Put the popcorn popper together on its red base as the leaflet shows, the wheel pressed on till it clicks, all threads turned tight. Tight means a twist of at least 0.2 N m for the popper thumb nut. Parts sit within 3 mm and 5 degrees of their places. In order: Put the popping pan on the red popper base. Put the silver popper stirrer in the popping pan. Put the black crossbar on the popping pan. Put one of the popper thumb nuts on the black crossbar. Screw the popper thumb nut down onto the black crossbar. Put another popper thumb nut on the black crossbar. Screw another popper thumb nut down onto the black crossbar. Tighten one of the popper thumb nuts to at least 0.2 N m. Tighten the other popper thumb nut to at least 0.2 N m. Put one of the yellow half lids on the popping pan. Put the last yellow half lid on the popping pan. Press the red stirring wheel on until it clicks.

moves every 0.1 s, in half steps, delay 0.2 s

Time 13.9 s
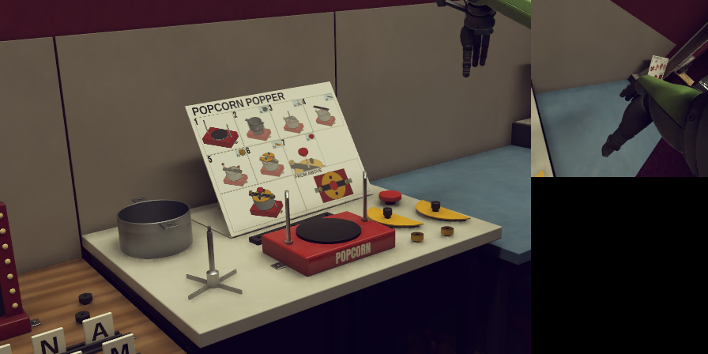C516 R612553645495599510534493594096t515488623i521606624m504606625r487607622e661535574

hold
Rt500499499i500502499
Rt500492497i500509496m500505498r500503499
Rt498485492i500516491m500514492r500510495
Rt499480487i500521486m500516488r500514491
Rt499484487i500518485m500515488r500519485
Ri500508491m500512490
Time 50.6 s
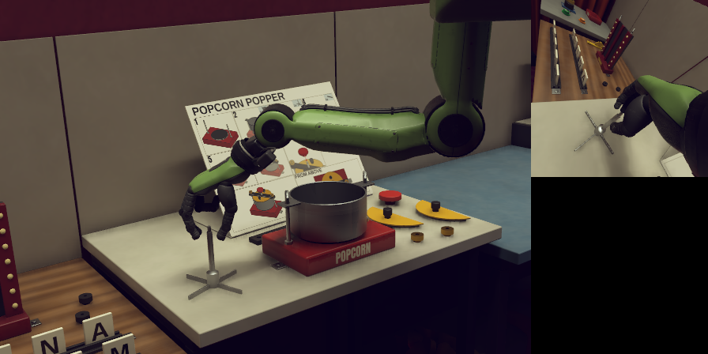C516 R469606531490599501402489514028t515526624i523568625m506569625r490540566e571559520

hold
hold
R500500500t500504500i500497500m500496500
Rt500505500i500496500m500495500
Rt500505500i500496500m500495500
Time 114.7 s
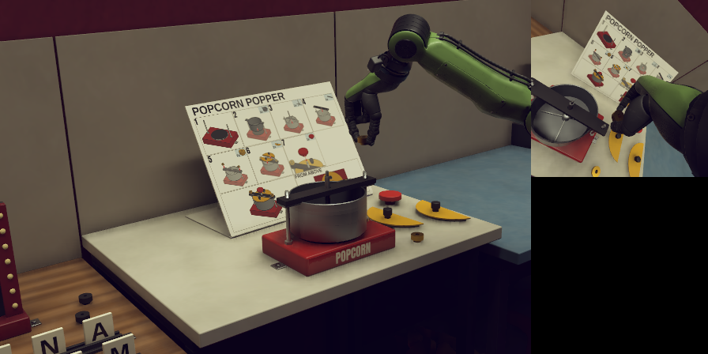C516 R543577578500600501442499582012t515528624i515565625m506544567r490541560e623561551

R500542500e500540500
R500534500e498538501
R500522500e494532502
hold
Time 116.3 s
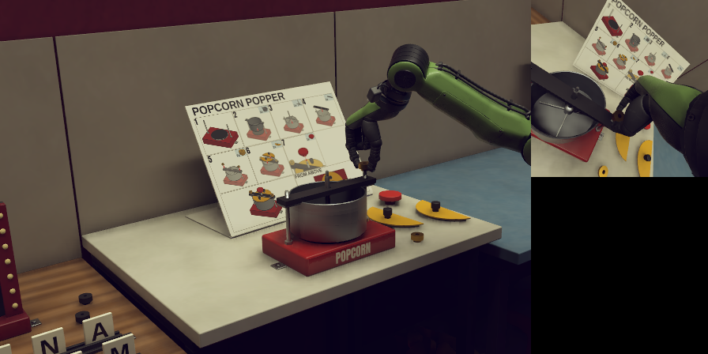C516 R543589578501600500443500582011t514528624i516565625m506544568r490541561e623575551

R500510500
R500506500
hold
hold
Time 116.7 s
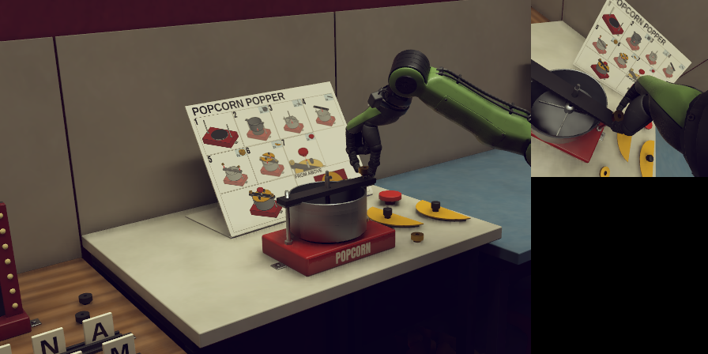C516 R543592578500600500443500582012t514528625i516565625m506544568r490541561e624576551

R502500499500502500500t501503499i500497499
Rt500501500i500499500
R501500497t500499500i500501500
R501500497500500500500t500498500i500502500
Rt500496500i500503500
R503500497t500495500i500504500
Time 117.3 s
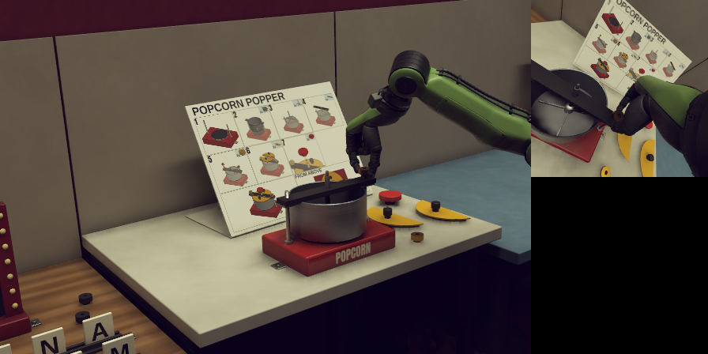C516 R543592578500600500444500583013t514527625i516566625m506544568r490541561e624576551

R502500495t500489500i500510500m500500502r500499502
R502498495t501483500i500518500r500499504
R504498494t501485500m500500505r500499504
R504500494r500500503
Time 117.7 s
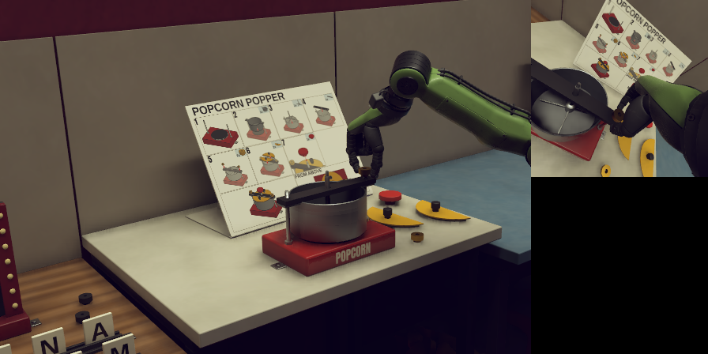C516 R544592578500600500443500583022t514521625i516572625m506544569r490541561e625576551

R504500494i499502500
R504498494m500500501
R505498492
R505500492
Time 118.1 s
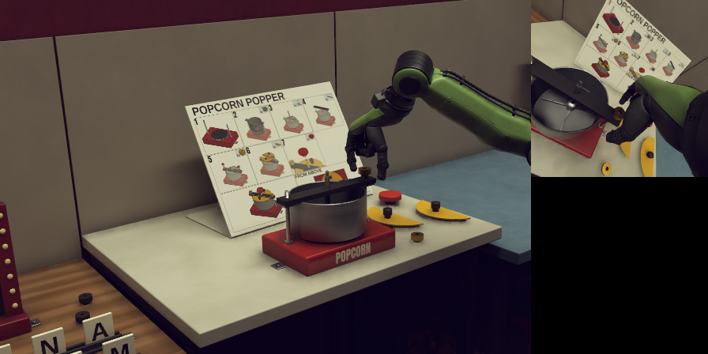C516 R545592576500600500443500582044t515506625i515587626m506544574r490540565e625577551

R506500493t500501500
R506498493
R515498488
R525500482500502500500
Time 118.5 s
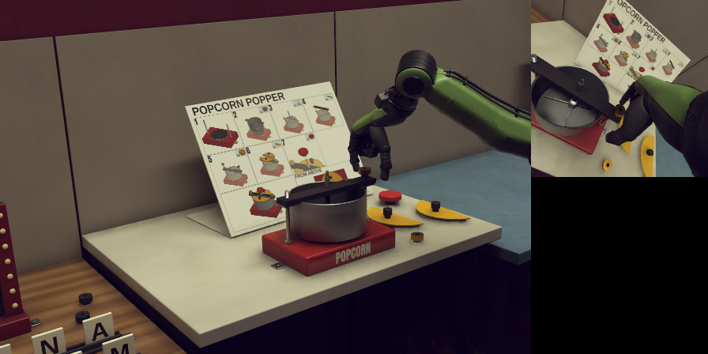C516 R546591575500600500443500582044t515506625i515587626m506544574r490540566e626578551

R525500486500504500500
R521502492500504500500i501495500
R515500494499504498500i501492501
R512500491i501491501
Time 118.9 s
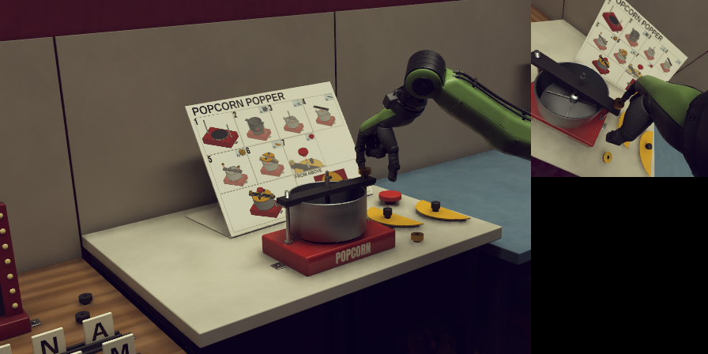C516 R550591573499600500445500583047t515507625i514593625m506544574r490540566e630579551

R507500489500500500500i501490501
R503502486500496500500
R498500484500494500500i502491500
R494500483500494500500
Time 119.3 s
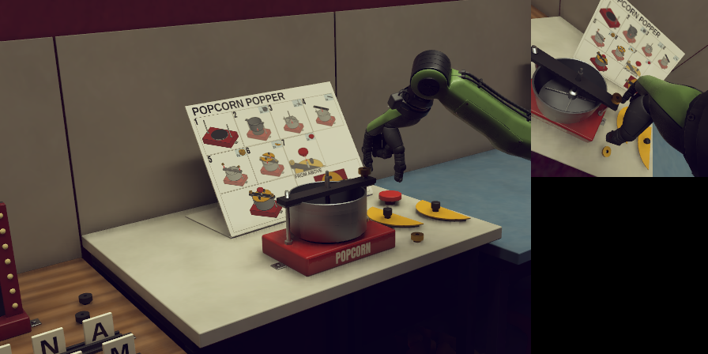C516 R552592572500600500446500584045t515507625i514590625m506544574r490540566e631580551

R489502483500492500500
R485502482500490500500i503498500
R480502486500490500500i503502501
R478504491500492500500i503505501
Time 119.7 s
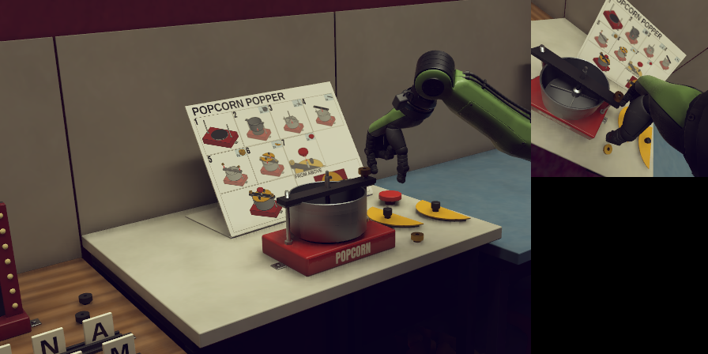C516 R553592569500600500443500582040t515507625i514579625m506544574r490540566e631581550

R479504495500492500500i502508501
R480504499i501510500
R485504506i500511500
R486502509i500512499
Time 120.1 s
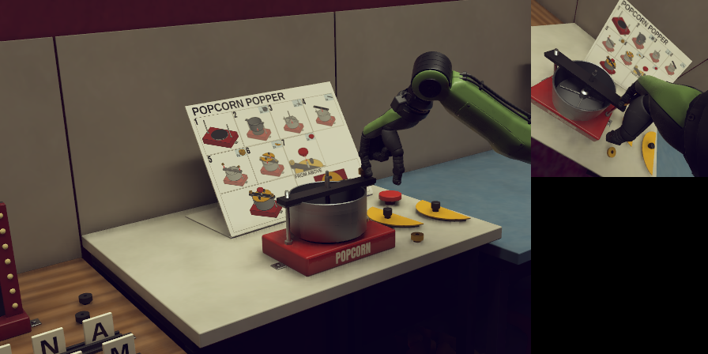C516 R550592567500600500439500579039t515507625i517578626m506544574r490540566e629581549

R492502512i499512499
R494502513500502500500i499510499
R499500515500504500500i499507499
R504500516500506500500i498505499
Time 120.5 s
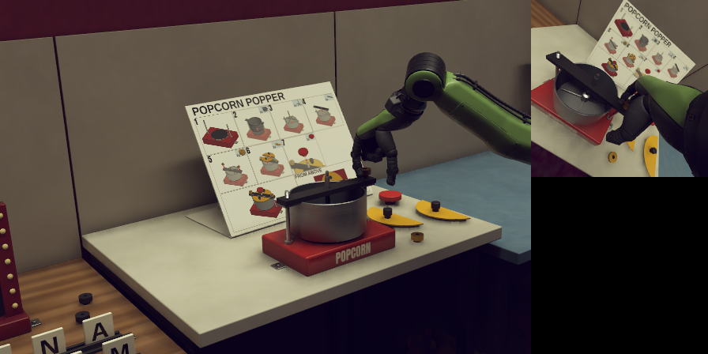C516 R547592569500600500438500578044t515507625i518588625m506544574r490540566e627580548

R508500516500508500500i498502500
R512500515500508500500i498499500
R515498511500508500500i497496501
R518498508499508498500i497494501
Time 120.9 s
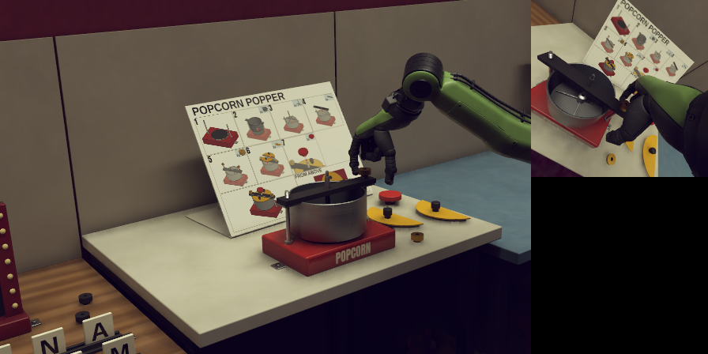C516 R547592571500600500440500580047t515507625i518594625m506544574r490540566e628580549

R518500504499508498500i496492501
R517500500500506500500i497489500
R516500496i498488500
R512500493i500488500
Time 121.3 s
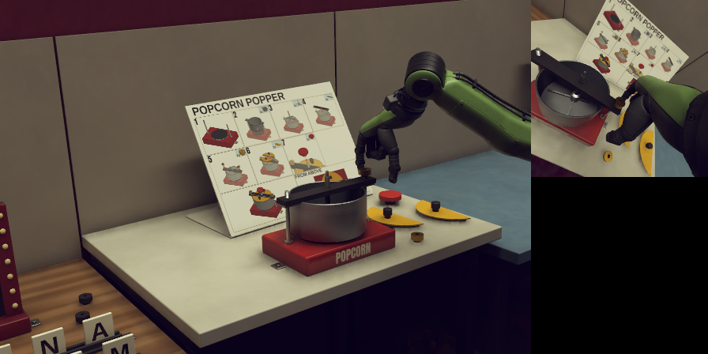C516 R550592573500600500445500584047t515507625i514595625m506544574r490540566e630580551

R507500491
R502498489500498500500i502493501
R499500485500496500500
R495500487500494500500i502499501
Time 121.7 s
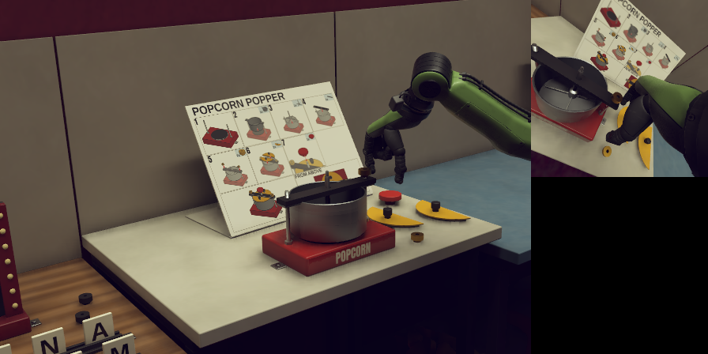C516 R553592572500600500446500584042t515507625i513584625m506544574r490540566e631580551

R491500486500492500500i503499500
R485502484500490500500i503501500
R480502486500490500500i503503500
R478502491500492500500i503507501
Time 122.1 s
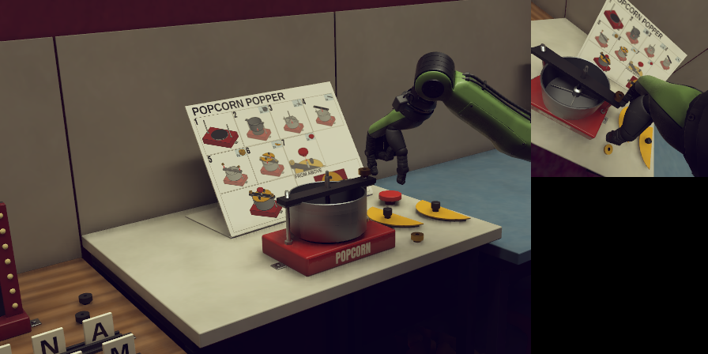C516 R553592570500600500443500582039t515507625i513580625m506544574r490540566e631581550

R478502498500494500500i503510501
R481504501499494498500i502512500
R483504506i501513499
R486502509i500513499
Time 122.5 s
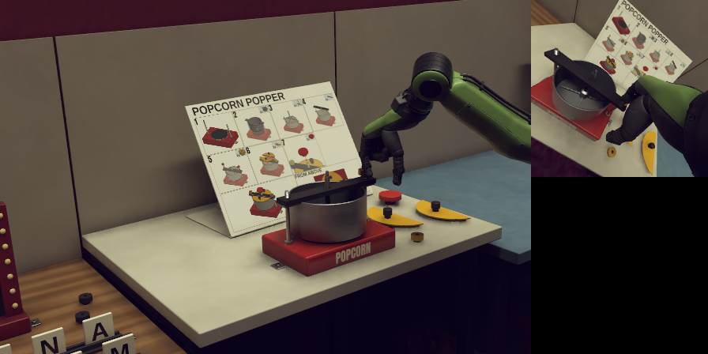C516 R549592567500600500438500579039t515507625i517579626m506544574r490540566e629581548

R492502512500502500500i500511499
R496500512i498508499
R501500515500506500500i497504499
R505500513500506500500i498500500
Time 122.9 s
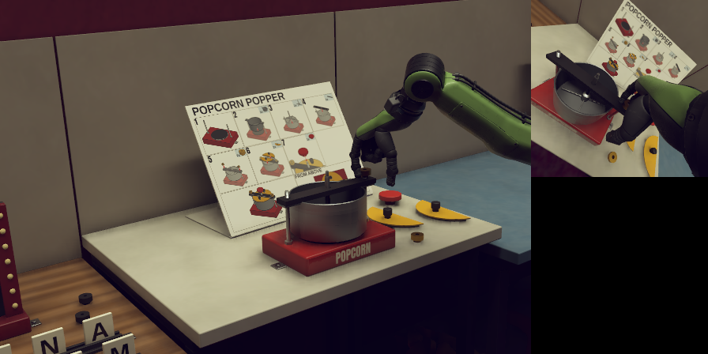C516 R547593569500600500438500578046t515507625i518592625m506544574r490540566e627580548

R507500512500506500500i498497500
R511500511500508500500i497496501
R517500511500508500500i497494501
R518500508500508500500i497492501
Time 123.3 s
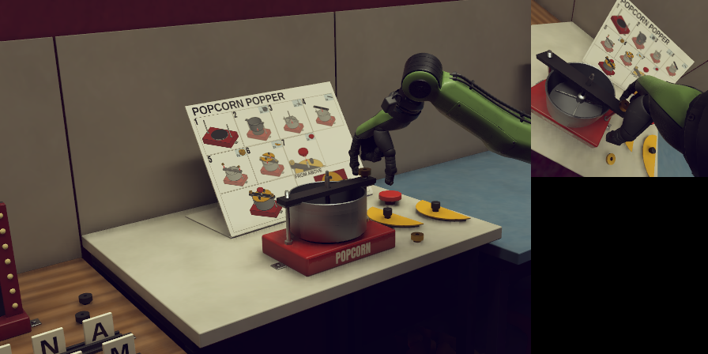C516 R547593571500600500441500581047t515507625i517594625m506544574r490540566e628579550

R518500504500506500500i497490501
R516500498500506500500i498489500
R515500494i500489500
R512500491i501489500
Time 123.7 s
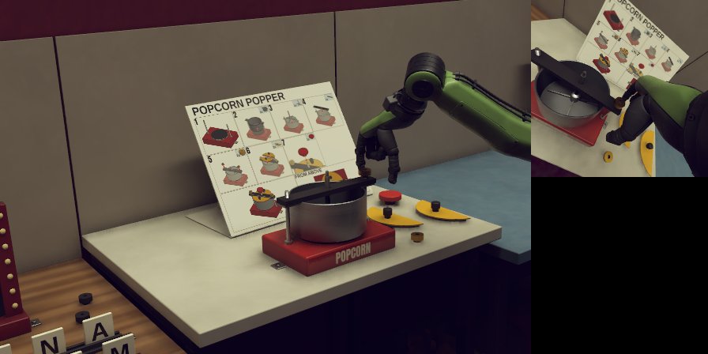C516 R550593573500600500445500583046t515507625i513593625m506544574r490540566e630580551

R508498488i502491500
R504498488500498500500
Ri503495501
R500500494i503497501
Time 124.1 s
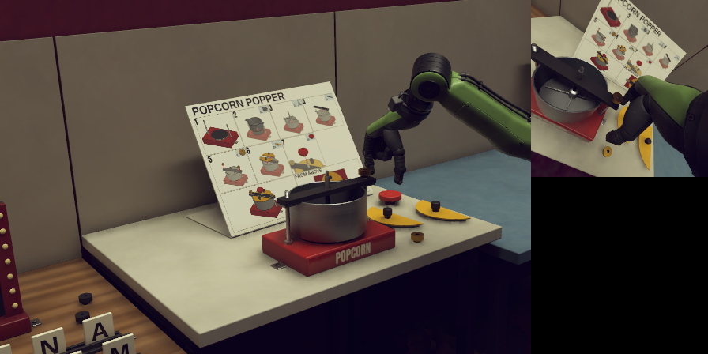C516 R553593572500600500446500584042t515507625i513584625m506544574r490540566e631581551

Ri503498501
Ri503500500
hold
Ri503501500
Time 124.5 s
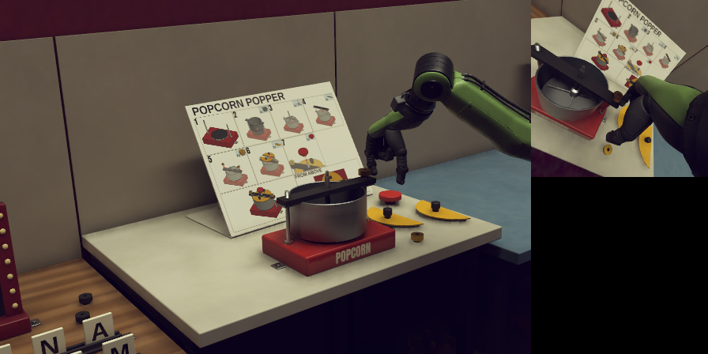C516 R553592571500600500446500584041t515507625i514582626m506544574r490540566e631581551

Ri502502501
R493500492500494500500i502503501
R491500486500492500500i502503500
R488500485500492500500i503503500
R484500485500490500500
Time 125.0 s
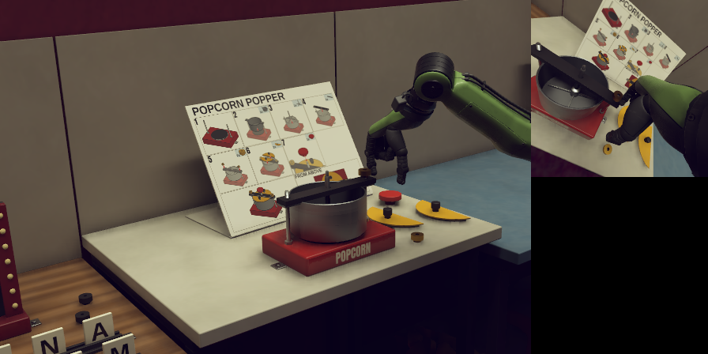C516 R553592571500600500445500583042t515507625i514584626m506544574r490540566e631581551

R480500486500490500500i504505500
R476502488501490502500
R475502490501492502500i504510500
R477504496500494500500i503514500
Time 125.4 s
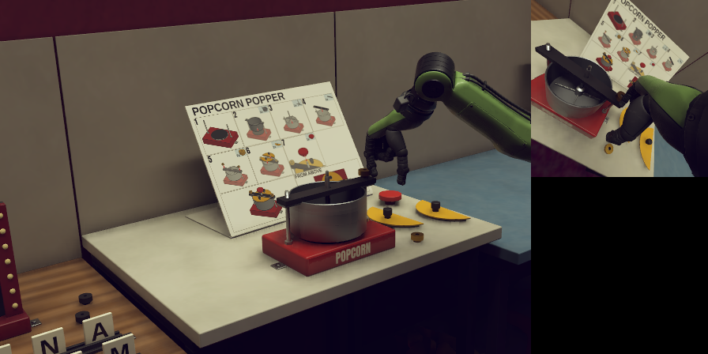C516 R552592568500600500441500580039t515507625i516578625m506544574r490540566e630581549

R481504501499494498500i501515500
R485504506i501515499
R488502509i498512498
R491500510i497508498
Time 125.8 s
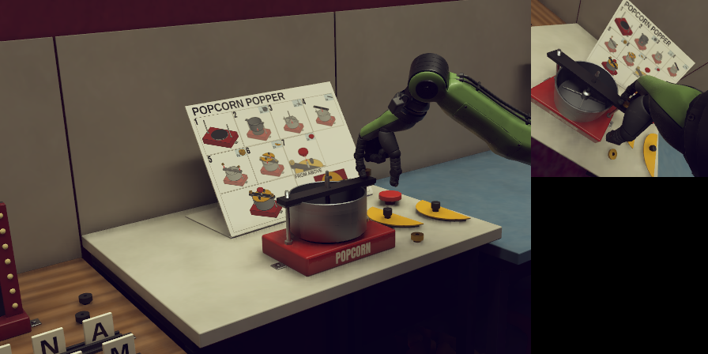C516 R548593568500600500437500578044t515507625i519588626m506544574r490540566e628581548

R495500508500502500500i497503499
R497500510501504502500i498495501
R502500510501504502500i498492501
R504500511500504500500i498491501
